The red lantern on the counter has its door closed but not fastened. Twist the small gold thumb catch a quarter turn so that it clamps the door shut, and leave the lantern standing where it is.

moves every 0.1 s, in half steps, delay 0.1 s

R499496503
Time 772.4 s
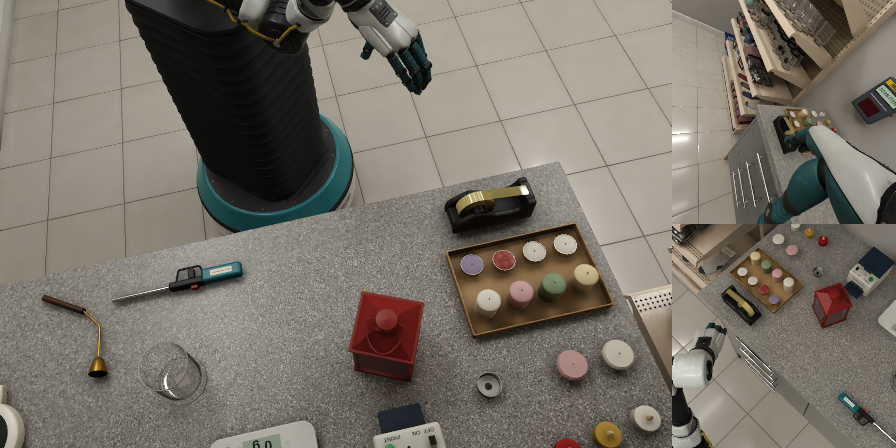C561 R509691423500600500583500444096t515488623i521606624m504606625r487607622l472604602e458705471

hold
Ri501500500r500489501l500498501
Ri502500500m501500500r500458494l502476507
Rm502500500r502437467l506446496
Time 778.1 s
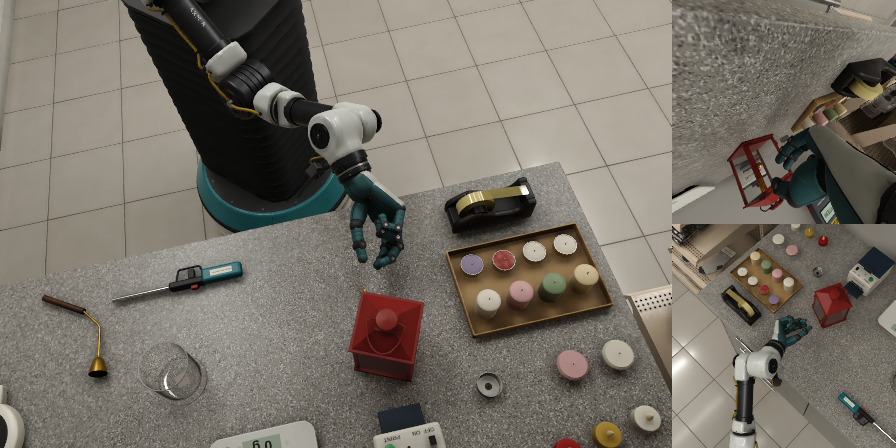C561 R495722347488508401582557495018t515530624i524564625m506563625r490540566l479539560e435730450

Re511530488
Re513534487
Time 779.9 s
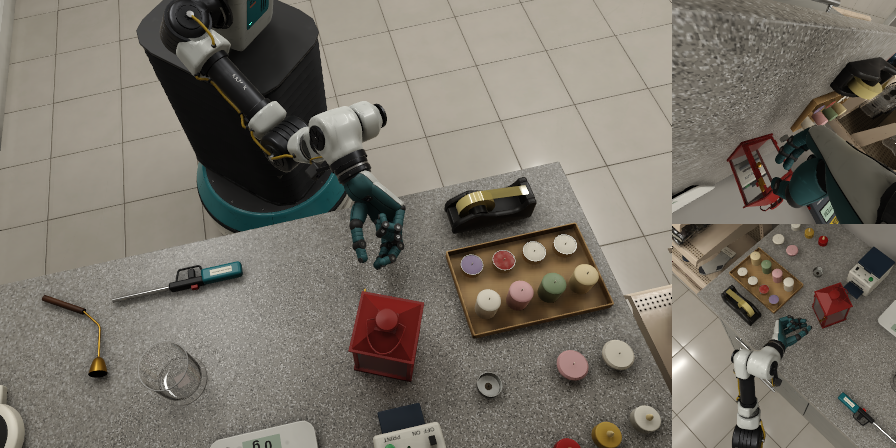C561 R495721347488508401582557495018t515530624i524564625m506563625r490540566l479539560e452759436

Re514512488
R498498504e511512491
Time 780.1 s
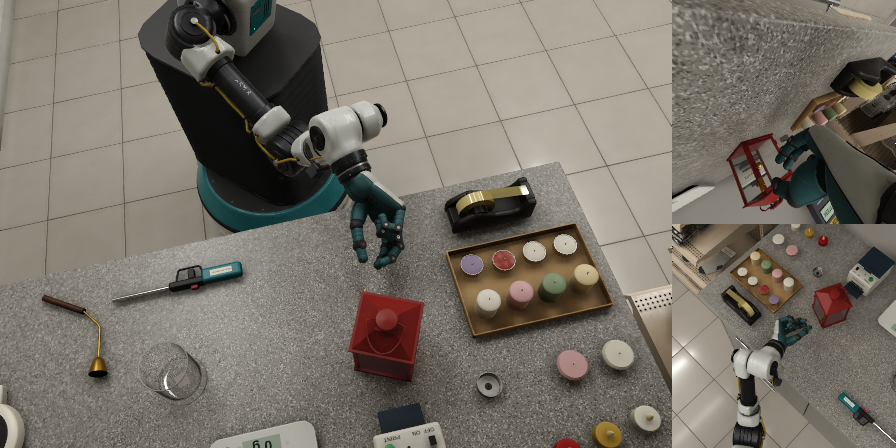C561 R495721347488508401582556495018t515530624i524564625m506563625r490540566l479539560e454761435

Re507510493
R499500503
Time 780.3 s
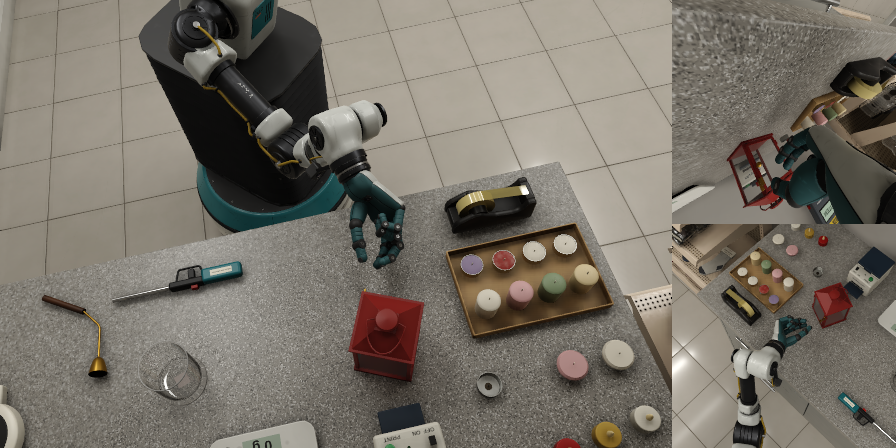C561 R495721347488508401582556495018t515530624i524564625m506563625r490540566l479539560e455762434

hold
hold
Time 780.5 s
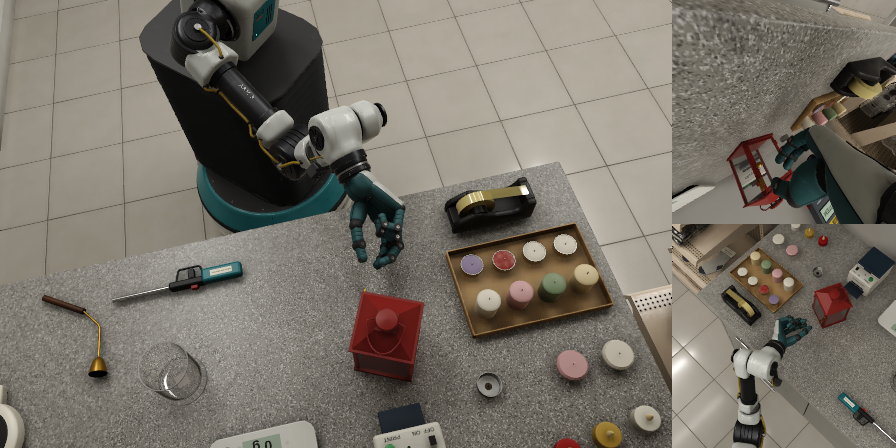C561 R495721347488508401582556495018t515530624i524564625m506563625r490540566l479539560e455762434

hold
hold
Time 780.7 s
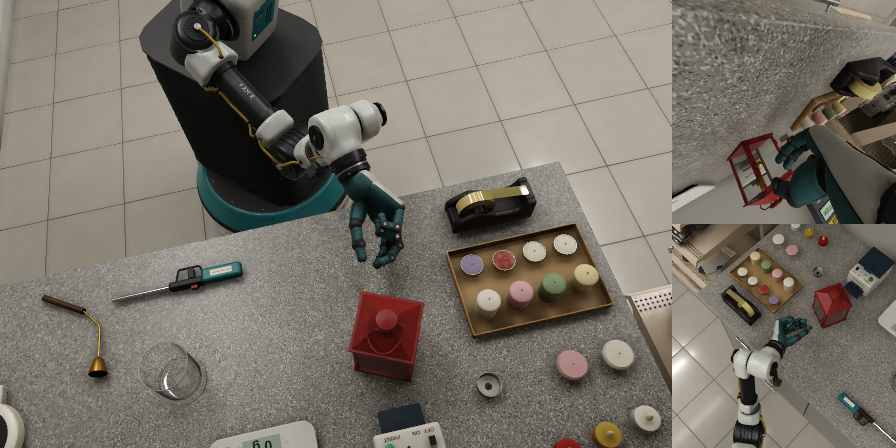C561 R495721347488508401582556495018t515530624i524564625m506563625r490540566l479539560e455762434

hold
hold
hold
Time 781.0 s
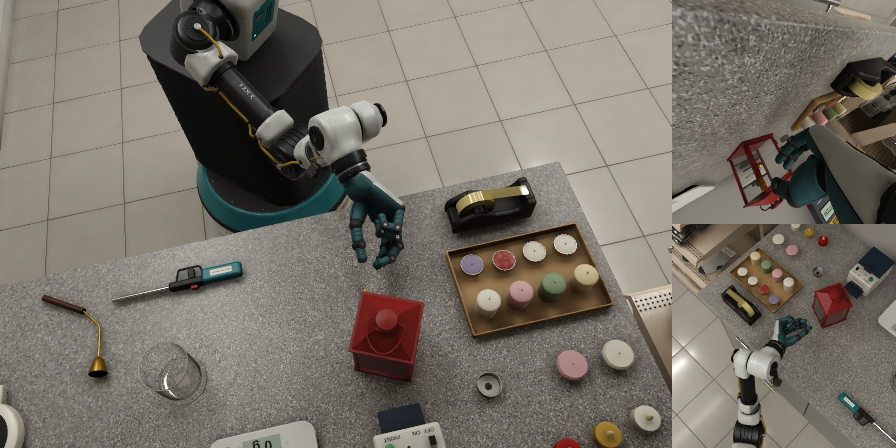C561 R495721347488508401582556495018t515530624i524564625m506563625r490540566l479539560e455762434

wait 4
R498496489
R497494473
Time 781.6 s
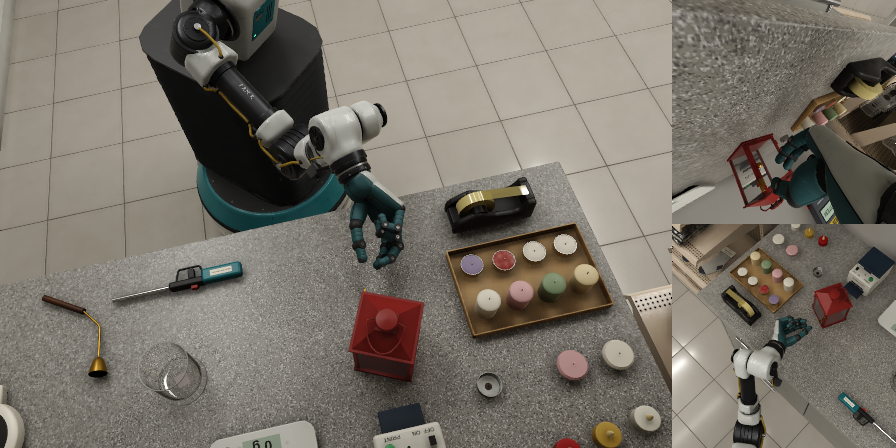C561 R495721347488508401582557495018t515530624i524564625m506563625r490540566l479539560e455762433

R494492458
R492492452501500502500
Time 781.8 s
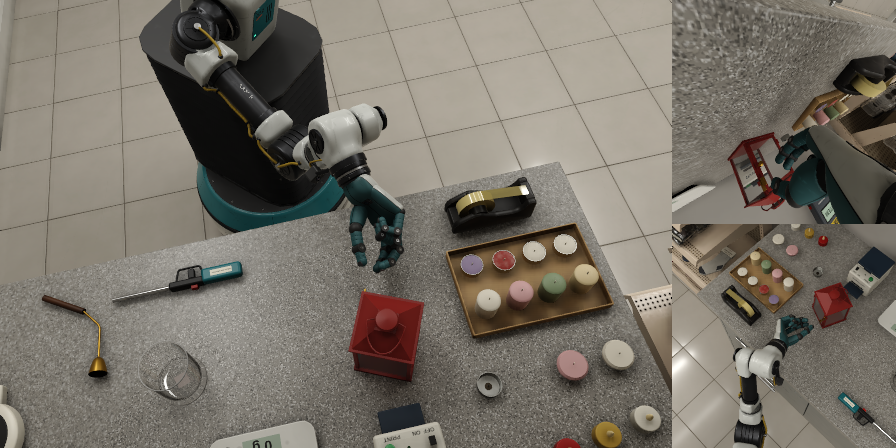C561 R495721344488508401582557495018t515530624i524564625m506563625r490540566l479539560e454760431

R491494458
R492496467
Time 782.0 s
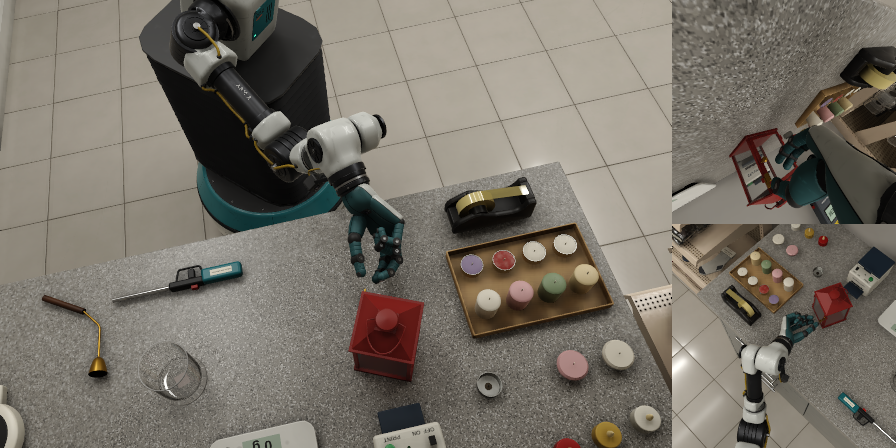C561 R494721337488508401582557495018t515530624i524564625m506563625r490540566l479539560e452757429

R494496477
R496496486
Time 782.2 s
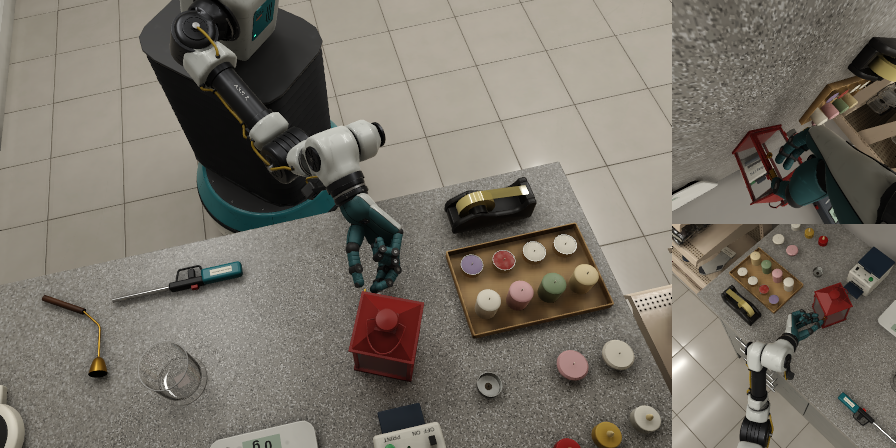C561 R493721334488508401582557495018t515530624i524564625m506563625r490540566l479539560e452756427

hold
R498496501
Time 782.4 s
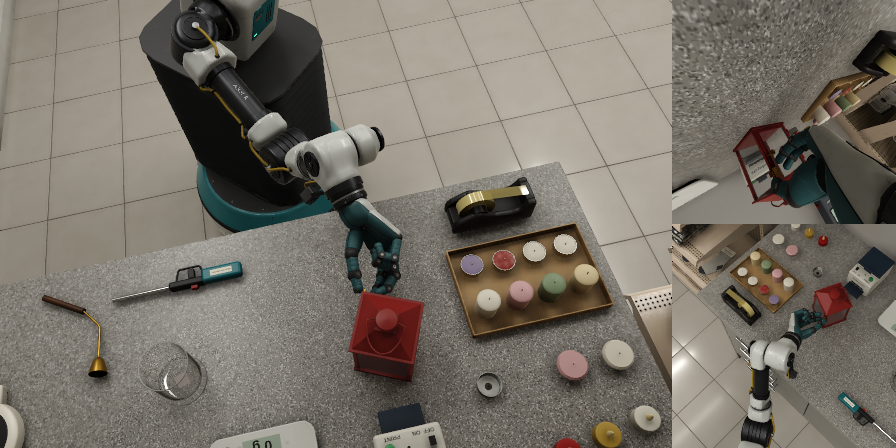C561 R493721333488508401582557495018t515530624i524564625m506563625r490540566l479539560e451755427

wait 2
Rt500505500i500495500m500495500
R501496504499500498500
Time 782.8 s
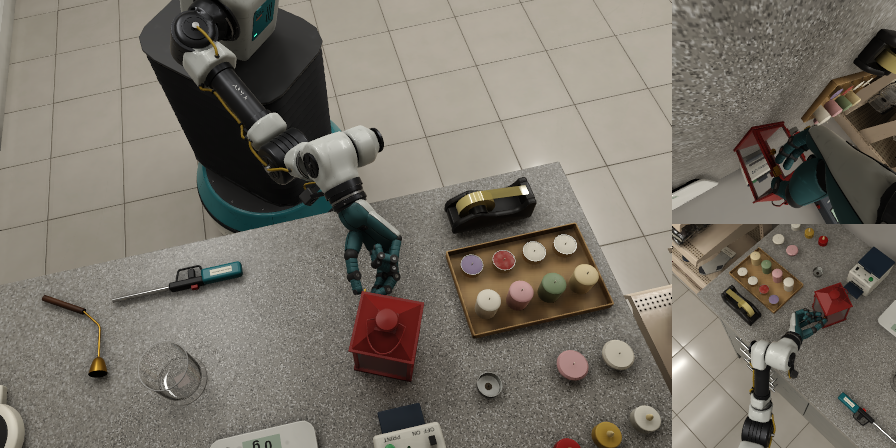C561 R493721333488508401582557495018t515531624i524564625m506563626r490540566l479539560e451755427

Rt500505500i500495500m500494500
R499496503t500499500i500495500m500494500
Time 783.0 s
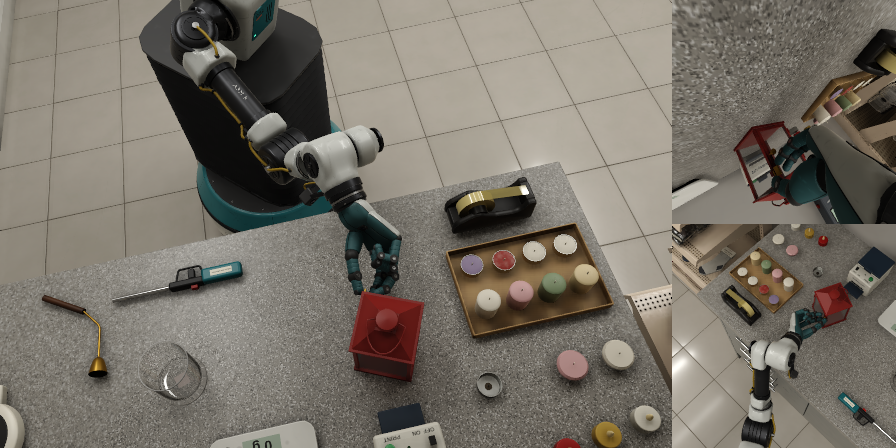C561 R493721333488508401582557495009t515534625i524559625m506558626r490540566l479539560e451756427

Ri500495500m500494500
R499496503499500503500i500499500m500494500
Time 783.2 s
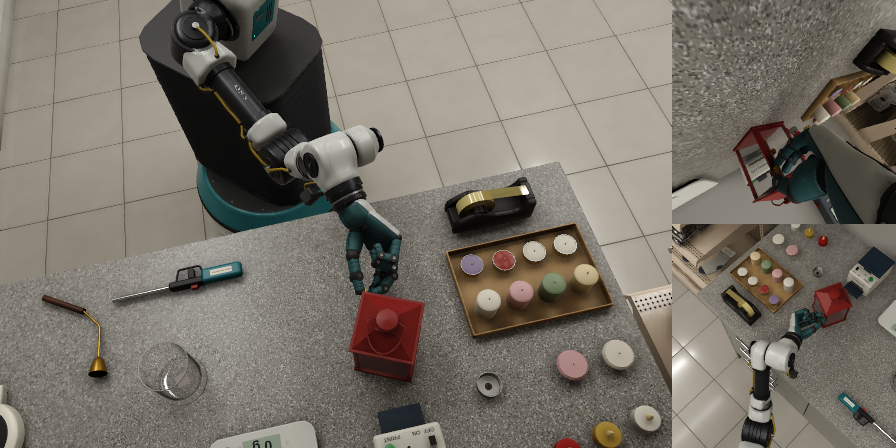C561 R493721333488508401582557495007t515533625i524557626m506554626r490540566l479539560e451756427

R499494503501500509500t501515495i499494497m500495496r500500499l500500499
R499494503504498517500t503529488i497487494m499490493r500500497l500500497
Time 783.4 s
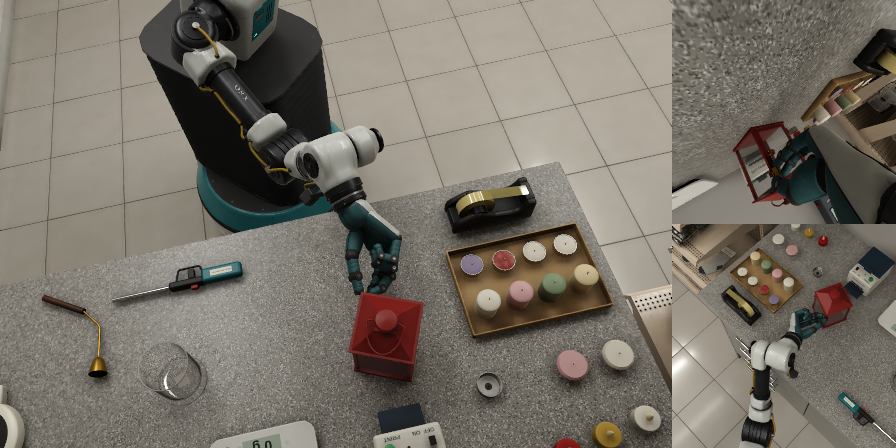C561 R493721333488508401581558495006t515533624i524556626m506551626r490540566l479539560e452755427

R501496504506496527500t505538481i496481491m499486490l501500497
R501498504506494534500t505533483m499485491r500500497
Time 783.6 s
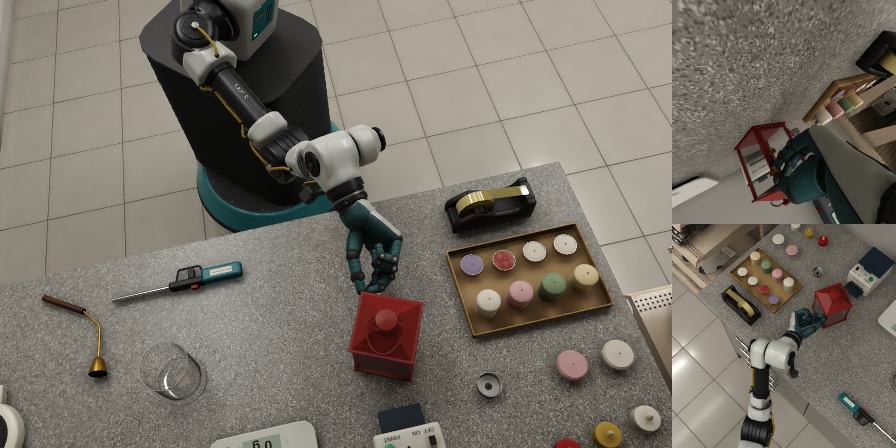C561 R493720333488509401577563496000t515540623i523553624m506550623r490540564l479539558e453752427

R498496504508494538500t504529485i498485493m499486491r500500497l501501497
R498496504508494538500t504520491i501488495m500489493r500500497
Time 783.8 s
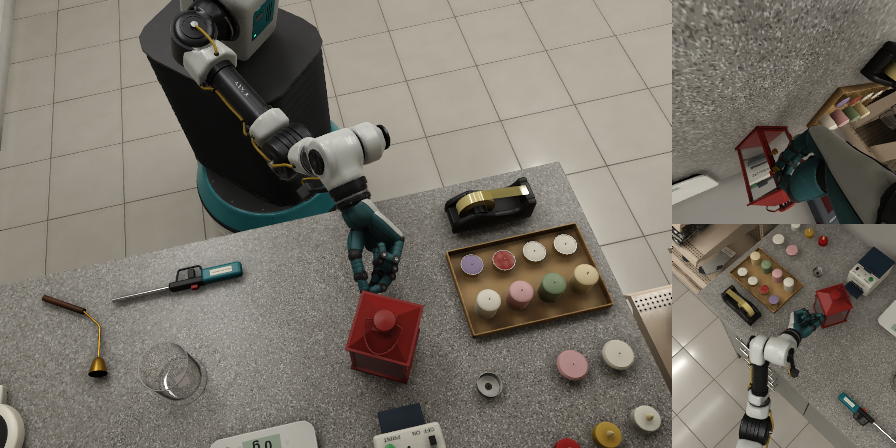C561 R493721333489510401569573500000t514542622i520554624m505549623r490540563l479539556e455749427

R499496503507494539500t503515494m500496498r500500497l500500498
R501498504507496539500t501509497i499492497m500499500r500500497l500500498
